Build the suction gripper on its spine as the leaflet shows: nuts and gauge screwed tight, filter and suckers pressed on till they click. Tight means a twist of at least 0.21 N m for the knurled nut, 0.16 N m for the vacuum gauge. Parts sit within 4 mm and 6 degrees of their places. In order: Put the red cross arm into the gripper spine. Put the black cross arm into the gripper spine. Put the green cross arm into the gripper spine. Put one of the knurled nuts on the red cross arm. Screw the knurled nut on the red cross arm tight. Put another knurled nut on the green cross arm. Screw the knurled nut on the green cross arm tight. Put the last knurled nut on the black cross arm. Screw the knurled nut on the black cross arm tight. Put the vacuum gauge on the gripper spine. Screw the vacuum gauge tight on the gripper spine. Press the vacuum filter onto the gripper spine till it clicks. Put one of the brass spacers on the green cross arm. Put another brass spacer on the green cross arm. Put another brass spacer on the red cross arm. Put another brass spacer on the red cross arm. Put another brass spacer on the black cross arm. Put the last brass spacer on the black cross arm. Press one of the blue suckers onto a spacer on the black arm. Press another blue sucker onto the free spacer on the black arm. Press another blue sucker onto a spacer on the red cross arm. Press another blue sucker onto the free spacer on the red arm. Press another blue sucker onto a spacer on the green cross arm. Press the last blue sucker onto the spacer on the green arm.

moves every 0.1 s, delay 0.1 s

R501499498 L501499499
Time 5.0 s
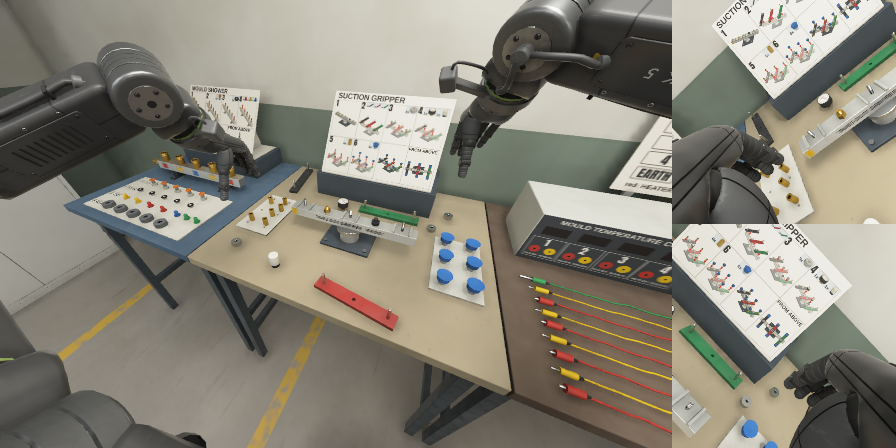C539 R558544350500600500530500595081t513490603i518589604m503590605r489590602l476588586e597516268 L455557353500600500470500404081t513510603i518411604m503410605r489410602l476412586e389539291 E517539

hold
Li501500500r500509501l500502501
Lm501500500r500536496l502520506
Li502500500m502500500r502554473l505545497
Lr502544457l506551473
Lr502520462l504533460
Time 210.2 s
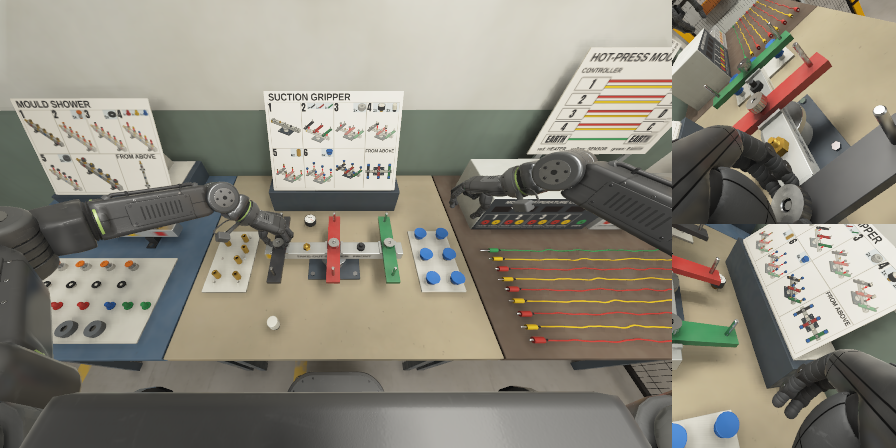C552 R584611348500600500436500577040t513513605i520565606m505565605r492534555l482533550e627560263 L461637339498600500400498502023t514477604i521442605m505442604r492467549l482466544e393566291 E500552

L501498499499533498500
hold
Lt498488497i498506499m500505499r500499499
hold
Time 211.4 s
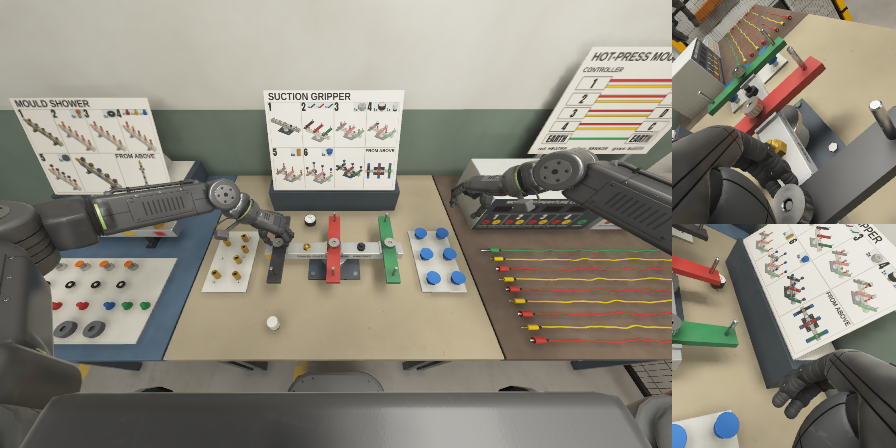C552 R584610348500600500436500577040t513513605i520565606m505565605r491534555l482533550e627560262 L461636339498600500401498489028t513480604i520440605m505440605r492466547l482465543e392563290 E500552

L502498497501449498500i500499500m500501500e489508485
L502499497500446498500t500502500m500501500r500500501l500500501e490533481
L500499499501439499500t499498500i500504500m501503500r500500508l500502507
L498499501502433499500t499496500i500502500m501500500
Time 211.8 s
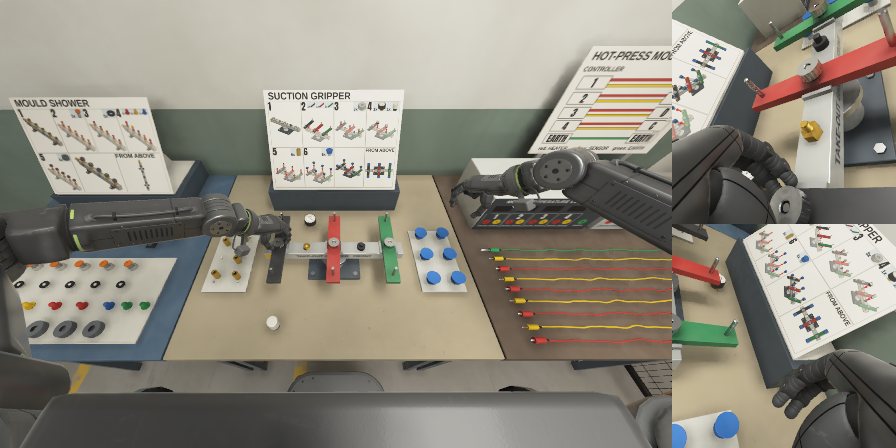C552 R584610348500600499436500577040t513513605i520565606m505565605r491534555l482533550e627560262 L462636338499600498425498434029t513481604i520439605m505439605r492466548l482465543e388562285 E500552

L498497502503437500500t500491498i499504499m500503499r500500504l500501504
L499497502503456500500t501486497i499506499m499507498r500499498l500500499
L499498501502484500500t502485496i499507498m499507498
L499500500501518501500t502484495i499508498m500507498l501499498e495491497
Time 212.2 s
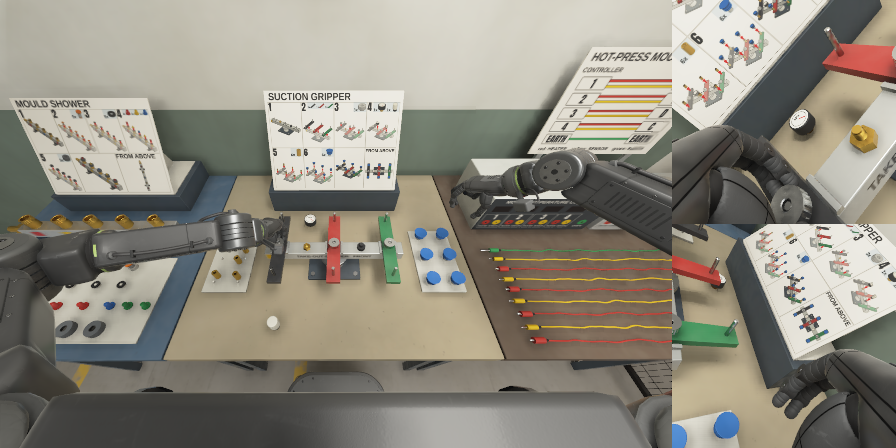C552 R584611348500600500436500577040t513513605i520565606m505565605r491534555l482533550e627560262 L462636339501600499484499401024t512478604i520442605m505440605r492466554l482467548e390573285 E500552

L498500500500545501500r500500498l501499498
L498500499499560501500t501486496i499506499r500500498
L499500499500564499500m500505499r500500498l500500498e496466504
L499499500500561499500r500500498l500500498
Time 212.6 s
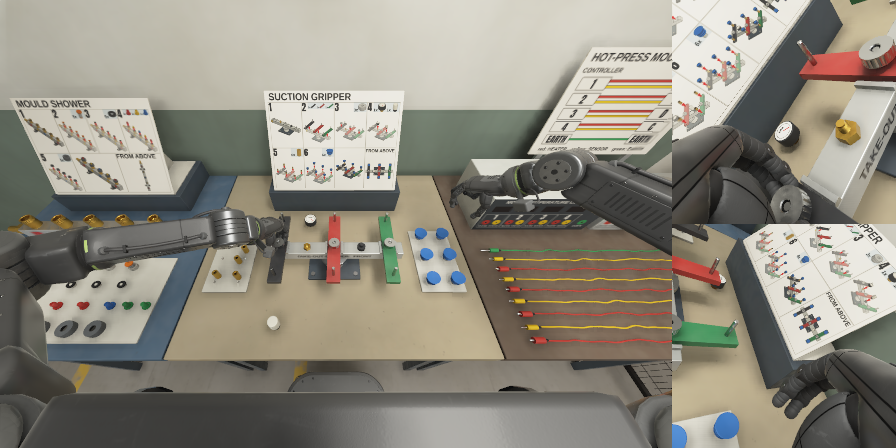C552 R584611348500600500436500577040t513513605i520565606m505565605r491534555l482533550e627560262 L462636339499600499451498413023t513477604i520442605m505441605r492465551l483466546e388569283 E500552

L498499502501556499500t502488497r500500498
L498499502501556499500r500499498l500499498
L500499501500560499500t500489497
L501498500500566498500t498489497m500505499
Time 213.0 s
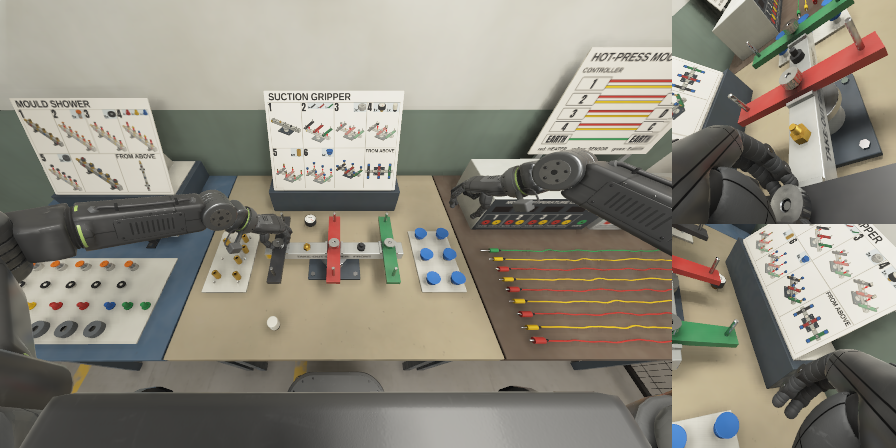C552 R584611348500600500436500577040t513513605i520565606m505565605r491534555l482533550e627560262 L461637339498600500407498463023t514477604i520441605m505441605r492465548l482466544e389562287 E500552

L501499500499569498500t497490497i500506498m500504499r499499499e534515532
L501498500499546497500t498495499i500503500m500502500
L502498500499504498500t499500500i500499500m501500500r500501500e504498504
L501498498500465499500t500501500m500499500r501501501
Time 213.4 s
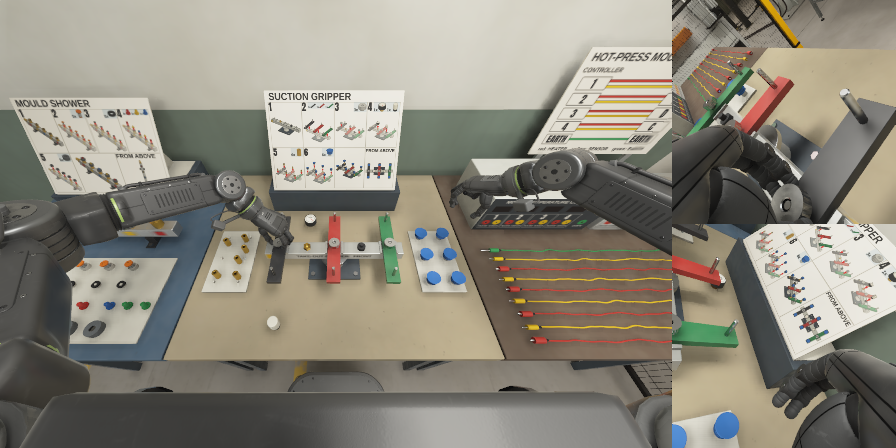C552 R584610348500600499436500577040t513513605i520565606m505565605r491534555l482533550e627560262 L461636339499600501405499532023t515477604i520442605m505442605r491464547l482465543e398567294 E500552

L500499498500442500500t500501500i499498500m500497500e475481478
L499499497500437500500t500501500i500498500m500497500
L500499498500441499500i500497500e485478486
L501498498500447498500i500498500e488494486
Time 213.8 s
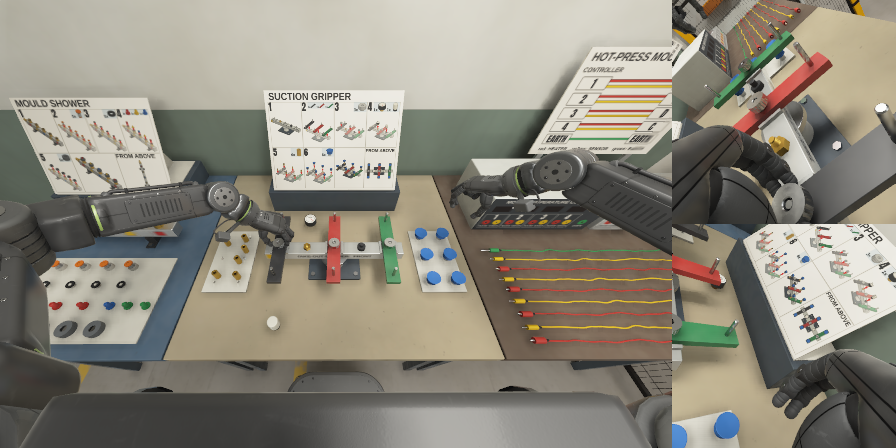C552 R584610348500600500436500577040t513513605i520565606m505565605r491534555l482533550e627560262 L461636339498600500401498483028t515480604i520439606m505439605r492465548l482465543e392561290 E500552

L503499497500447498500e489518483
L502499498501442499500t498500500i500501500r499501504l500502505e492535483
L500498500502436500500i500503500m500502500r499501508l500502507
L498497502503432500500t498495499i500503499r499501506
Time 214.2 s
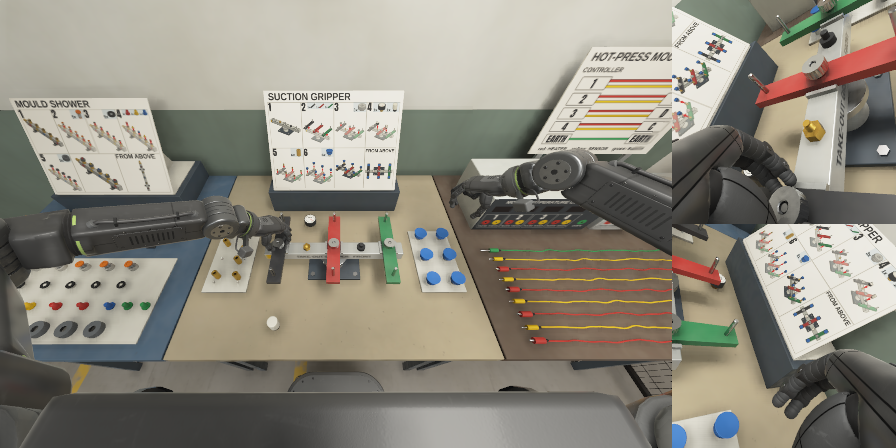C552 R584611348500600499436500577040t513513605i520565606m505565605r491534555l482533550e627560262 L462637338499600497430497429030t515480604i520438606m505438605r492465549l482466544e388564284 E500552

L498497503503444499500t500489498i500505499m500505499r500500501l500500501
L499498502503465500500t501484496i499507499m500508498r500500498l501500498
L499499501502498500500i499506499
L499500500500530501500t503483495i499507499m500507498r500500498l501499498
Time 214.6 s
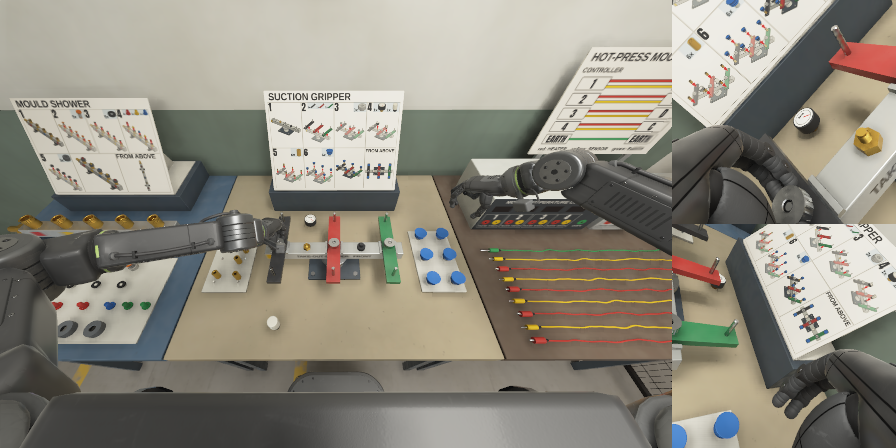C552 R584611348500600500436500577040t513513605i520565606m505565605r491534555l482533550e627560262 L462636339501600499486500401024t512478604i520442605m505441605r492466553l482467548e391574285 E500552

L499500499499553501500m500506498r500500498l500500498e487476492
L499500499499563500500t503485496i500505499r500500498l500500498
L499499499500563499500t500487497m500505499r500500498l500500498e499465508
L498499501501558499500t497489497r500500498
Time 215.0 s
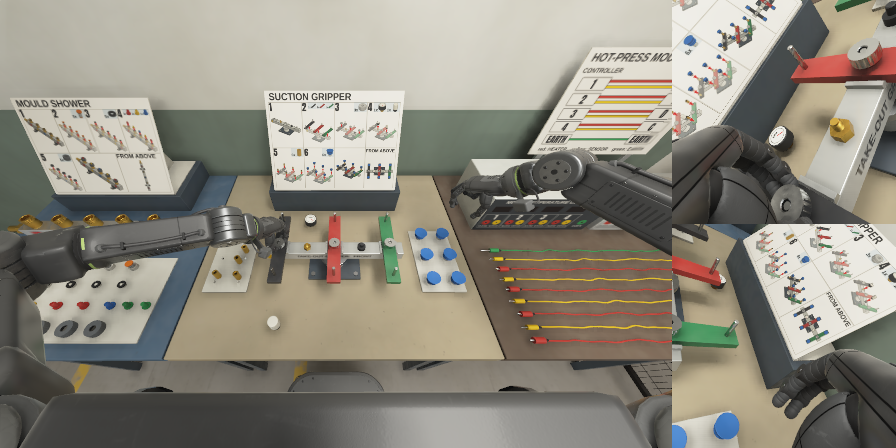C552 R584610348500600500436500577040t513513605i520565606m505565605r491534555l482533550e627560262 L462637339499600498444498417022t516476604i520442605m505441605r492466551l482467546e388568283 E500552

L498498502501555499500t495492498i499504499r500499498l500499498
L498499503501558499500t493494498i499503499r500499498
L499498503500563498500t490495499m501504499
L500498502499568498500t489497499i500502500r500499499l500499499
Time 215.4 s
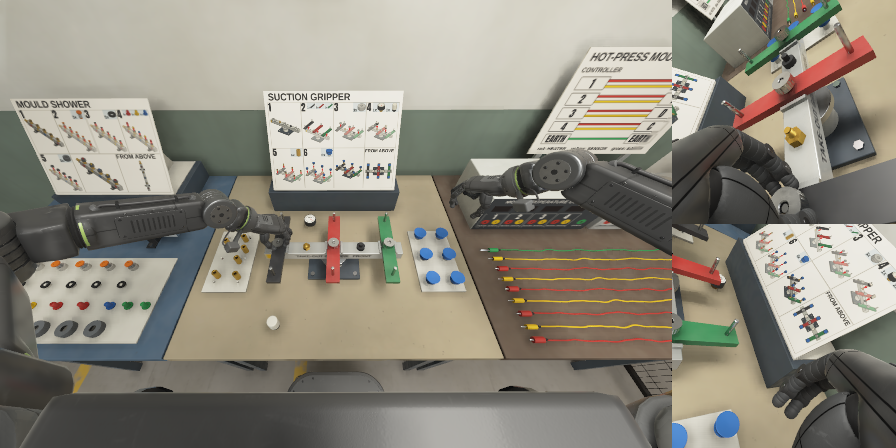C552 R584611348500600500436500577040t513513605i520565606m505565605r491534555l482533550e627560263 L461637339497600500405497469019t521474604i520443605m505441605r492465548l482466544e389563288 E500552

L501498501499565497500t494497499i500501500m501503499l500499500e535511533
L501498500499532498500t499497499m500501500l500500501
L501498499500491499500t505497499i500502499m499500500r500501500l500501500
L500498498500458500500t503498499i500501499m499498500l500501500e480488483
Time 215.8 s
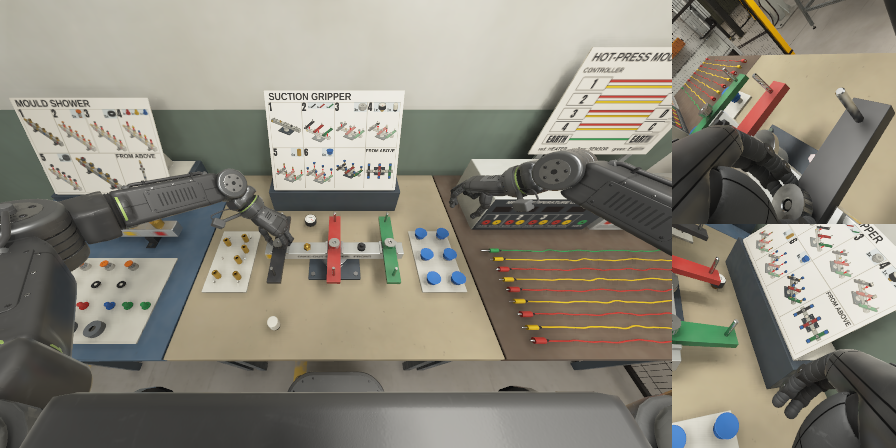C552 R584611348500600499436500577040t513513605i520565606m505565605r491534555l482533550e627560262 L462636339500600500406500535024t519477604i520441605m506441605r492465548l482465543e398567295 E500552

L500498498500444500500t501499500i499500500m499497500
L499499498500442499500t501499499i499498500m500497500
L500499499500445499500t500504500i500496500m500496500r500500501l501500501
L501499499501455498500t496506500i500495500m501498500r500500503l501501503
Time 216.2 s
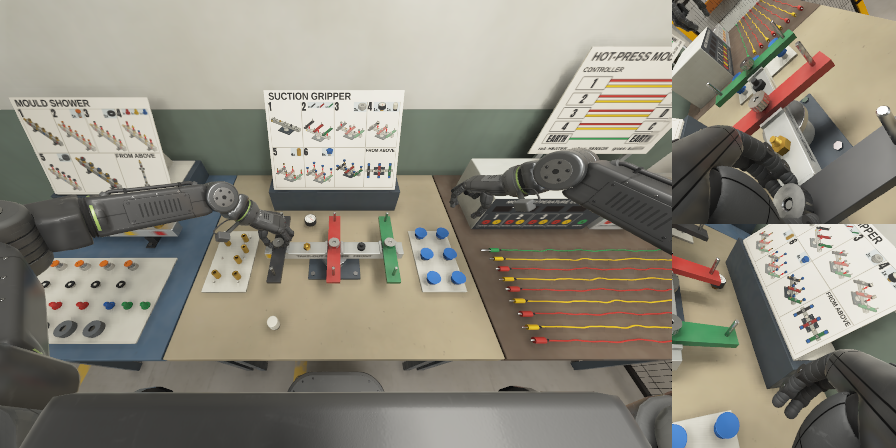C552 R584610348500600500436500577040t513513605i520565606m505565605r491534555l482533550e627560262 L461636339498600500402498483026t521478604i520440605m504438605r492466548l481466543e392562289 E500552

L502498498501472498500t494506501r500501503
Lt494504500i500499500r500500505l500501505
Lt495502500i500501500r500500504
Lr500500503
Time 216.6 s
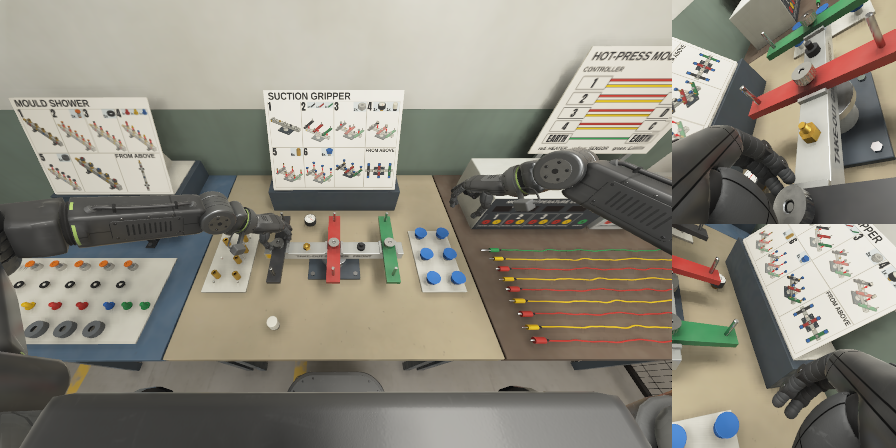C552 R584610348500600499436500577040t513513605i520565606m505565605r491534555l482533550e627560262 L461636339500600500416500446035t516483604i520435605m505436605r492466551l482467547e389558287 E500552

Lt498501500r500500502
Lt499498500i500502500m500503500l500500501
Lt500496500i500504500m500505500
L500499499500501500500i500504500m500505500
L500499499500502499500t500496500i500504500m500505500
